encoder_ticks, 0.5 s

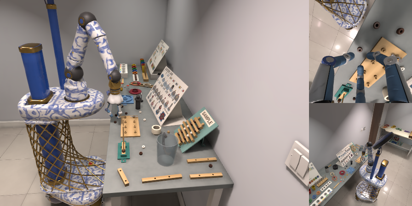R joints 23 17 -11 137 7 27 -41, 319 -168 61, 0 0 -100, 100 2 0, 35, tips 0 -25 146, 22 13 146, -22 13 146. Torso joints 574. Base. Camera 384 -1266 701, 14 88 -45, 99 -13 5
2306,2241,1922,3605,2130,2350,1582,35,0,-25,146,22,13,146,-22,13,146,574,0,0,2048

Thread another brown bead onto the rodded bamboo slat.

2318,2274,1935,3619,2146,2304,1567,26,0,-20,145,15,9,144,-16,9,144,574,0,0,2048
